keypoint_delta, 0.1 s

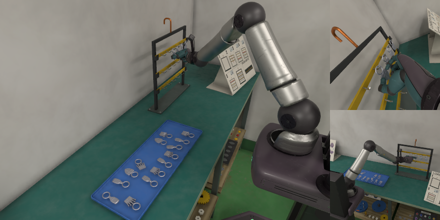R 43 429 1241, -84 30 46, 48 0 88, 17, tips 17 25 107, 18 68 108, 6 45 62, -10 43 56, -22 42 51. Base. Camera 1496, -1 54 84, 100 1 0

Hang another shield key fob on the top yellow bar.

R501505500506500512492500485t501512496i502490495m500500500r500500500l500500500 B500500500
